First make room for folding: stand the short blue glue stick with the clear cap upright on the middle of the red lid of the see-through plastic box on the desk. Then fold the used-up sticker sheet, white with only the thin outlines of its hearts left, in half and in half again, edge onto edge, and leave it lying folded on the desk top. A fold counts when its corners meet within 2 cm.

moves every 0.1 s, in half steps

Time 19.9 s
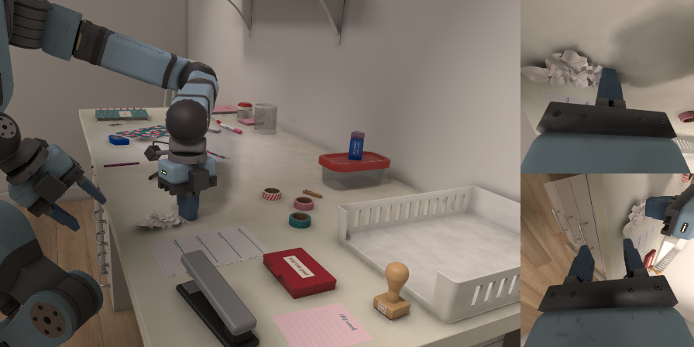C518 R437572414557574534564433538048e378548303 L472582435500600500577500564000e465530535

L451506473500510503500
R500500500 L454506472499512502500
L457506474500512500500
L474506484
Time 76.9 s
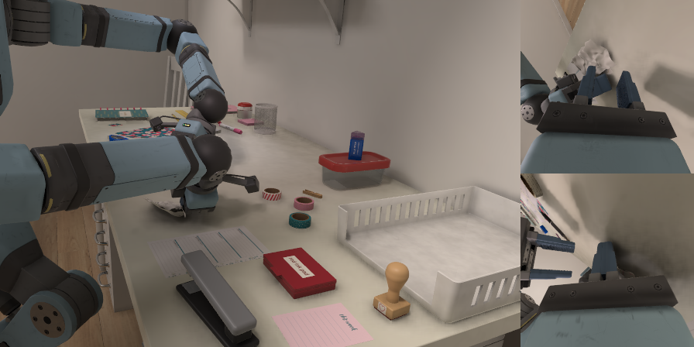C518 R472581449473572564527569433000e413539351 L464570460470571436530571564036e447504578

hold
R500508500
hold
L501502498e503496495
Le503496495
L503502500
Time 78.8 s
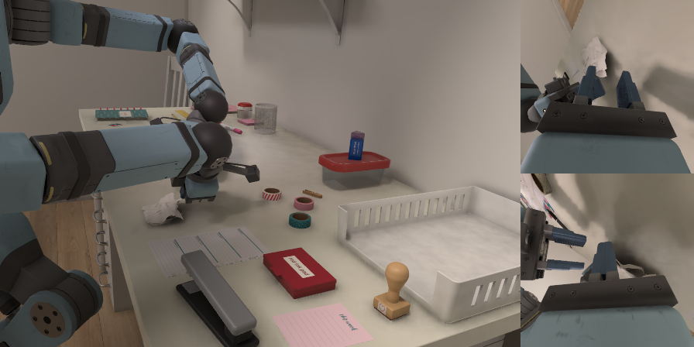C518 R472575449474573564527569433000e414536350 L464571459470571436530571564036e447504577

L494524484500500500495
L494528481
L494524481500500500495
L491518481
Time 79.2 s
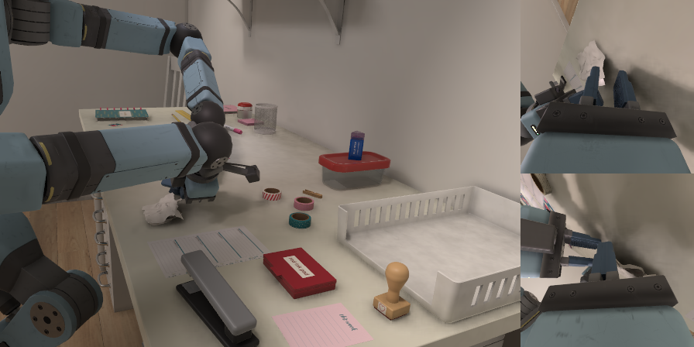C518 R473576449474573564527569433000e414536350 L463577455469571436530571564026e450506573

L491512481500500500495
L493510483e513498485
L493508485
hold
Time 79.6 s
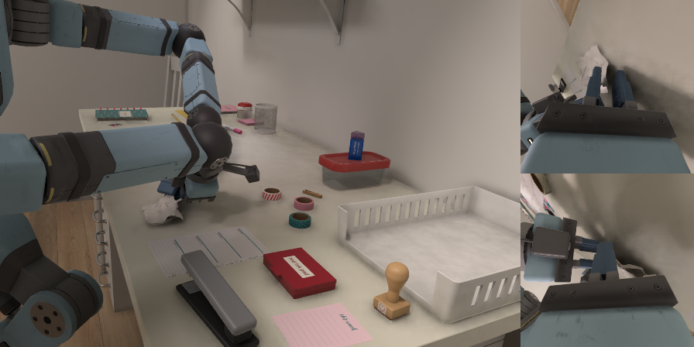C518 R472576449474573563527569433000e414536350 L461579452470571436530571564021e453507570

L496502495500500500479
hold
hold
hold
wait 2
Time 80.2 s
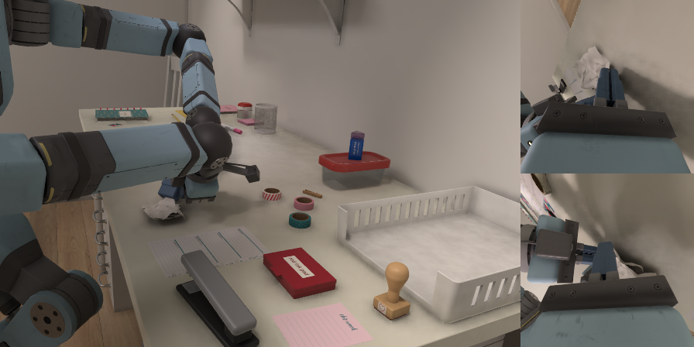C518 R473575449474573564527569433000e414536349 L461579451470571436530571564002e453507570

R498512499
R500524497
R500528497
R498526499 L500500500501500498500
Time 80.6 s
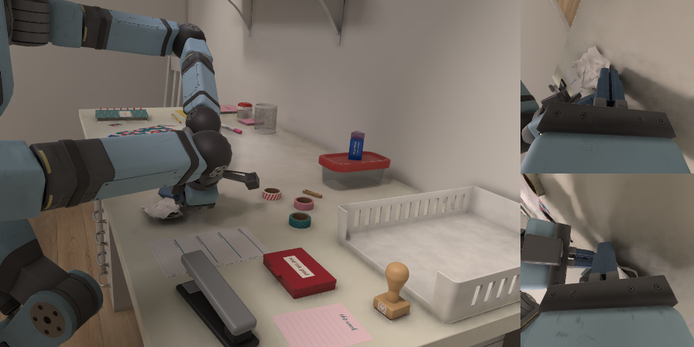C518 R473579449474573564527569433000e413538350 L461579451470571436530571564002e453507570

R498516499 L497494498508500489500
L493486495516500477500
L495482494518500474500
L495482494518500474500
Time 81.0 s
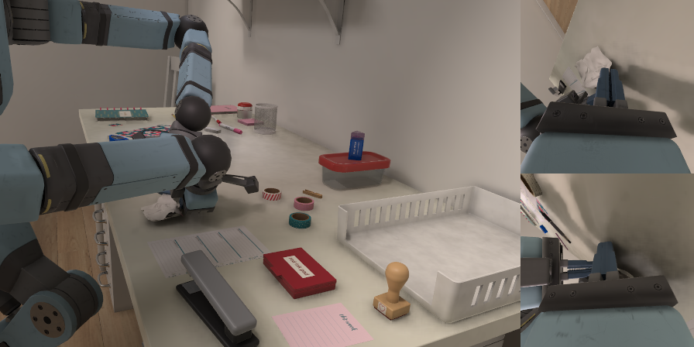C518 R472581449473572564527569433000e413539350 L460576450480580443540559570002e455500567

L492482494520500472500
L490484493520500472500e519458469
L491486491520500472500
L491486491520500472500
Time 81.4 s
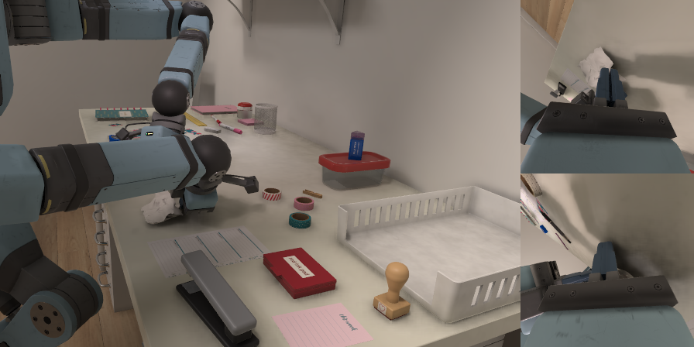C518 R472581449473572564527569433000e413539350 L458573449499590456550539577002e459491561

L489488492518500474500
L487490491518500474500
L485490490520500472500
L485492490520500472500
